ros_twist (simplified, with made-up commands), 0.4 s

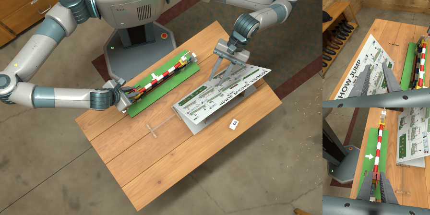R 455 -85 1054, -19 46 -87, 93 37 0, 19. L 510 263 1152, 49 -42 -77, -65 -76 0, 34. Base. Camera 727 -33 2292, -14 4 -99, 24 97 1

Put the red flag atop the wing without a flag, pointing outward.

right_twist: {linear: {x: 0.002, y: -0.001, z: -0.019}, angular: {x: -0.02, y: 0.01, z: 0.03}}
right_gripper: {position: 0.000}
left_twist: {linear: {x: 0.000, y: 0.000, z: 0.000}, angular: {x: 0.00, y: 0.00, z: 0.00}}
left_gripper: {position: 0.034}
cmd_vel: {linear: {x: 0.000, y: 0.000}, angular: {z: 0.000}}
